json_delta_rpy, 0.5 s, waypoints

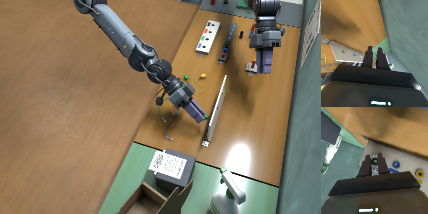R 532 -71 63, 67 54 -51, -74 45 -50, 22. L 459 160 167, 69 -14 -71, 71 31 63, 16. Camera 1090 -288 888, -60 9 -79, 18 98 -3

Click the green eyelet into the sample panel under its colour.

{"right": {"position": {"x": 12.8, "y": 5.3, "z": -13.9}, "rotation": {"roll": -0.1, "pitch": 0.0, "yaw": 0.0}, "grip": 0.00}, "left": {"position": {"x": -0.1, "y": -0.1, "z": 0.0}}}
